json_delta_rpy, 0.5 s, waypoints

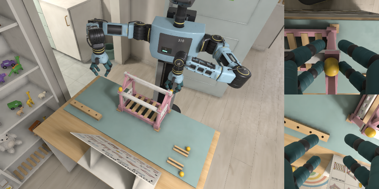R 422 -354 319, 0 0 -100, -15 99 0, 35, tips 19 -25 131, 19 26 131, -19 25 131, -19 -25 131. L 324 53 215, 0 0 -100, 26 97 0, 17, tips 19 16 131, 19 -17 131, -19 -17 131, -19 17 131. Base. Camera 1089 28 961, -66 -14 -74, -26 96 5

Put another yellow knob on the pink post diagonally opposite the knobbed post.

{"right": {"position": {"x": 0.0, "y": 0.2, "z": 0.1}, "rotation": {"roll": -0.1, "pitch": 0.0, "yaw": 0.0}, "index": {"index_x": 0.0, "index_y": -0.3, "index_z": 0.0}, "middle": {"middle_x": 0.0, "middle_y": 0.5, "middle_z": 0.8}, "ring": {"ring_x": 0.0, "ring_y": -0.7, "ring_z": -0.6}}, "left": {"position": {"x": -0.2, "y": 0.0, "z": 0.0}, "rotation": {"roll": -0.1, "pitch": 0.0, "yaw": 0.0}, "grip": 0.28, "thumb": {"thumb_x": 0.0, "thumb_y": 8.0, "thumb_z": 0.0}, "index": {"index_x": 0.0, "index_y": -7.0, "index_z": 0.0}, "middle": {"middle_x": 0.0, "middle_y": -10.4, "middle_z": -0.3}, "ring": {"ring_x": 0.0, "ring_y": 11.4, "ring_z": -1.0}}}
